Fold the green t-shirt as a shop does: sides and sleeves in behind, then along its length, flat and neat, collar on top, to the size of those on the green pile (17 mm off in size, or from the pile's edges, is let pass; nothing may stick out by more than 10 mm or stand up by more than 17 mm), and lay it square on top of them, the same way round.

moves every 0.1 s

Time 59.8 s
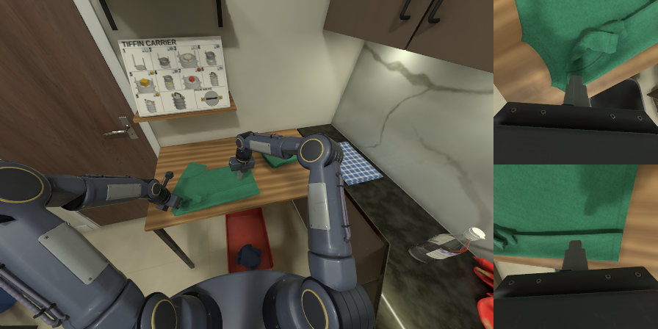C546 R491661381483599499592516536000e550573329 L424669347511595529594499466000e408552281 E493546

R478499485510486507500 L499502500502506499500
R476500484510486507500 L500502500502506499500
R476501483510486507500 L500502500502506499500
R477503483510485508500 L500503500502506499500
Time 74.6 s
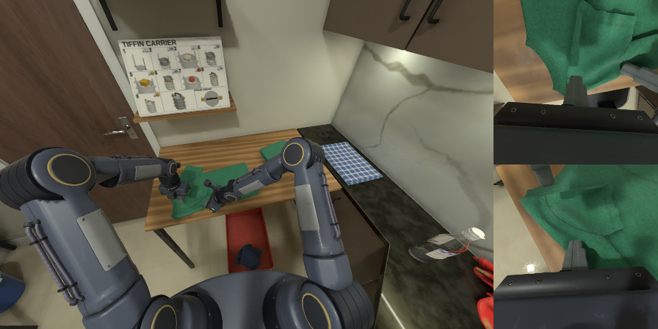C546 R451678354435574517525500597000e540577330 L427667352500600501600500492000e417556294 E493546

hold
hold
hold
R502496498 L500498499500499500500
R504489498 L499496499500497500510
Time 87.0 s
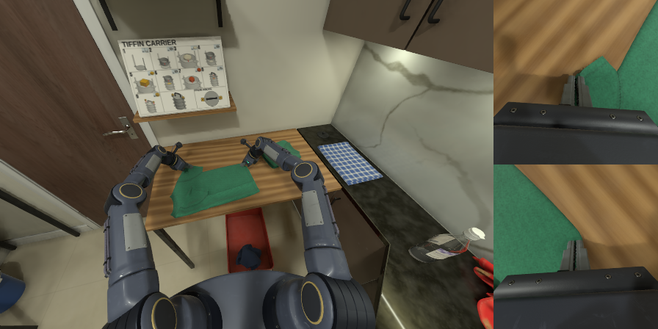C546 R494679421451585520537500593003e555610340 L420679417541581542571500430003e408612317 E493546

L503504496
R500503497
L502503497
hold
R500503497
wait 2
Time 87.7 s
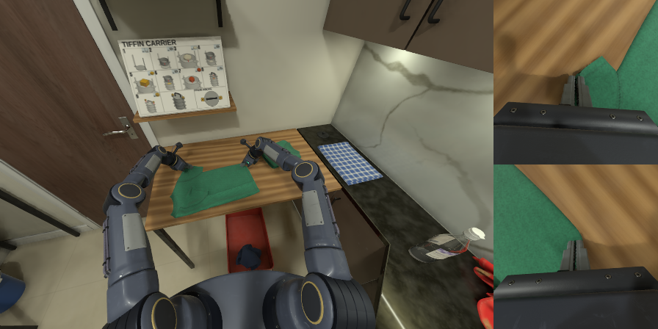C546 R494679421451585520537500593003e555610340 L420679417541581542571500430003e407611317 E493546

R500500496501496500500 L503495495500502501500
R501498495503492500500 L503488492501504502500
R501495495504491500500 L503481492502505503500
R501493495504492500500 L503480491503505503500
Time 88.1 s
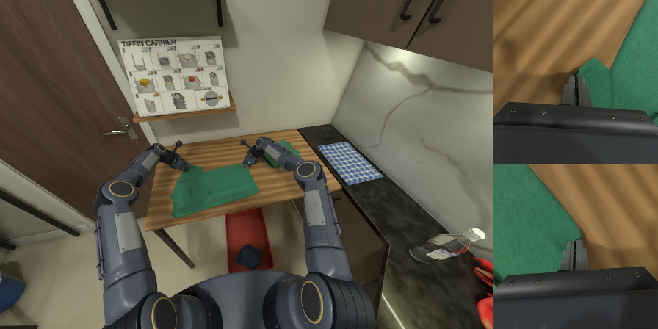C546 R494678419449584518527496596003e557609339 L421673414540582541567504426003e405606315 E493546

R502493496503492500500 L503481490503505503500
R502493496503491500500 L503482489502505502500
R501493495503492500500 L505482489502506502500
R502493494504492500500 L505483488502506502500
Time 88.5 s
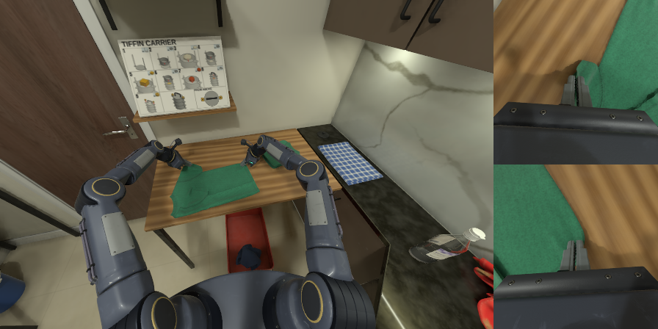C546 R495675418447583516515491598003e559609339 L423666410541582541560509421003e402597311 E493546

R502494494504491500500 L505483486502505502500
R502494494504491500500 L505484485503505502500
R502495493504492500500 L506486485503505503500
R503495493504492499500 L506486485502505503500
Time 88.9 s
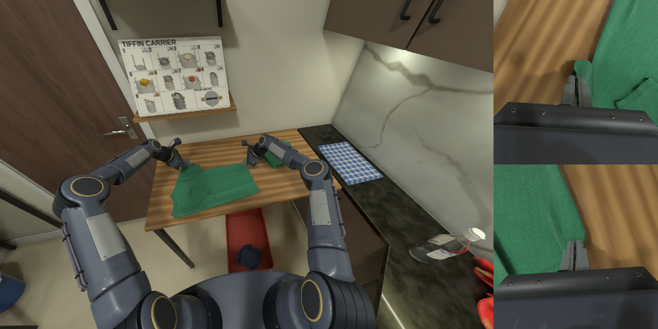C546 R496673415445582514502485599003e562607339 L425660404541582541554515417003e399589305 E493546

R503495494503492499500 L506487484502505502500
R502495493503491500500 L506489483502505502500
R502495493504491500500 L507490482502506502500
R502496493504492500500 L507490482503505502500
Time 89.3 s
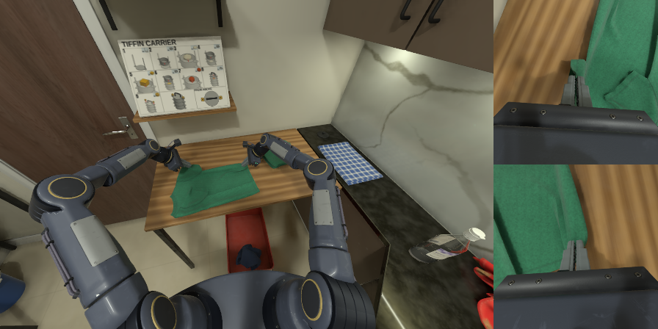C546 R496671413444582511489480597003e564606338 L428655397541582540547519414003e396582300 E493546

R503497493503492500500 L507491481503505503500
R503497492503492500500 L507493481502505503500
R503497492504492500500 L507494481502506502500
R503497492504491500500 L507495481502506502500
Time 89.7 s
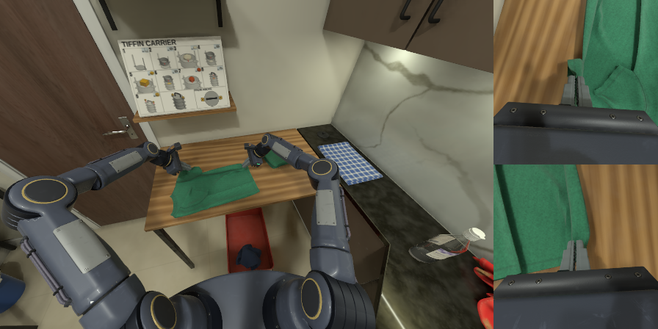C546 R497670410443582508478475594003e567606338 L430652389541582540539524411003e394576294 E493546

R503498492503491500500 L507496480502505502500
R503499492503492500500 L507498480502505502500
R503499492504492500500 L507500480502505503500
R503499493504491500500 L507501480503505503500
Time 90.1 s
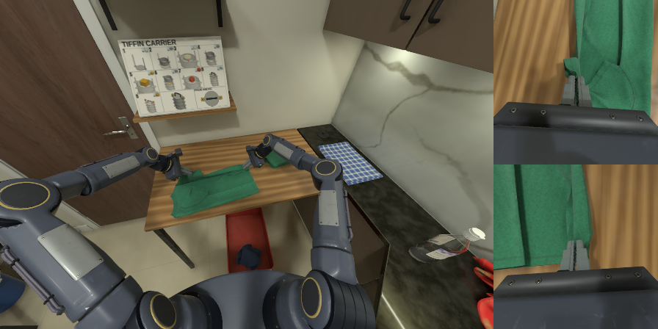C546 R498670407442581505465470589003e570605337 L433652381541582540531529409003e393572288 E493546

R503500493503491500500 L508502480503505502500
R502501492503492499500 L507503481502505502500
R502501492504492499500 L507504482502505502500
R503501493504492500500 L507505483502505502500
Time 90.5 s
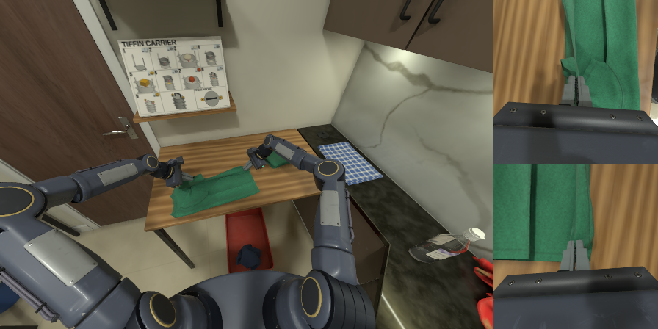C546 R499670405443582502454466582003e571605337 L436654373541582540524533409003e392569284 E493546

R502500496 L504503489501503502500
hold
hold
hold
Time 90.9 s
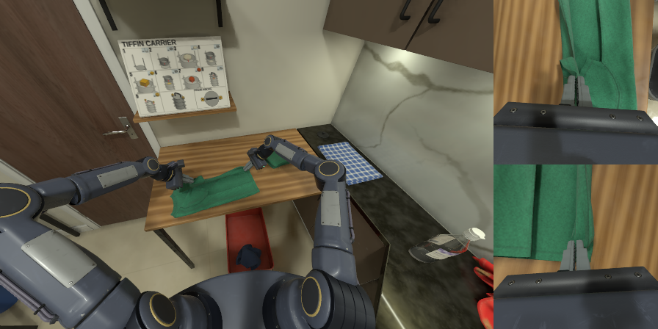C546 R500671404442582501452465581003e572606337 L437655372541582540522534408003e392568282 E493546

hold
hold
L500500500
hold
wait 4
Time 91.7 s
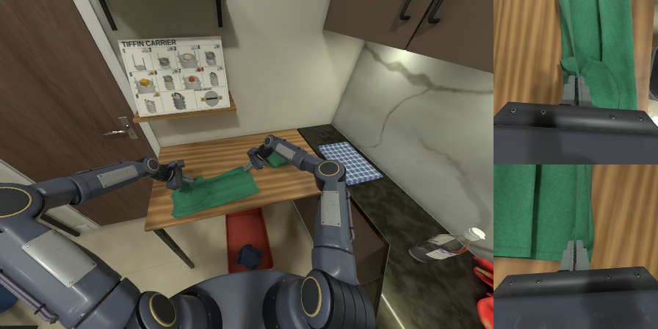C546 R500671404442582502452465581003e572606337 L437655372541582540522534408003e392568283 E493546

R501500498501498500500 L501501495501502500500
R502500497502496500500 L502503492502503501500
R503500496502494500500 L503504489502503502500
R504500496503494500500 L503504488502503502500
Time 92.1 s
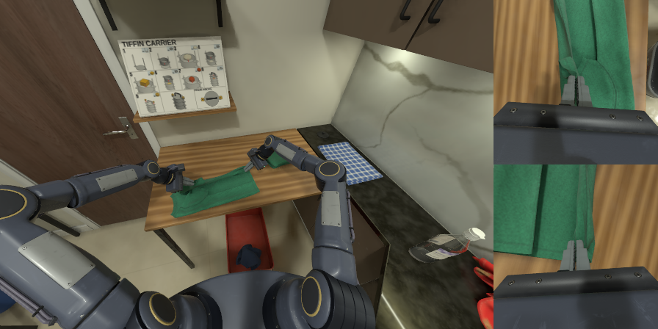C546 R500671403442582500447463576003e572606337 L438656368541582540517536408003e391568281 E493546

R504501495503493500500 L502506487502504502500
R504501495503493500500 L503508487502505502500
R504502496503492500500 L504509487502505502500
R504503495504492500500 L503510486502505502500
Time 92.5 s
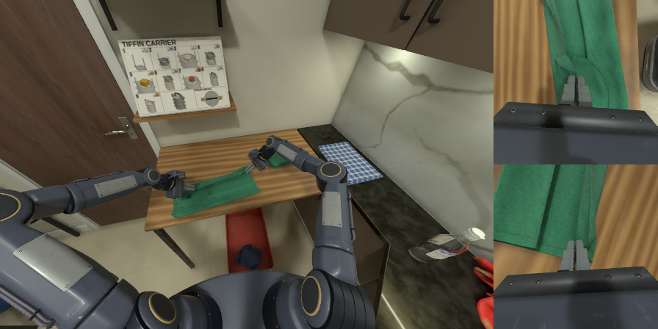C546 R502672402442582497439459568003e573607336 L439660363542582540510539409003e390568280 E493546

R504503495504492500500 L503511486503505502500
R505502495504492499500 L503511487503505502500
R505503495503492499500 L502512488502505503500
R504503495503491500500 L502513489502505503500
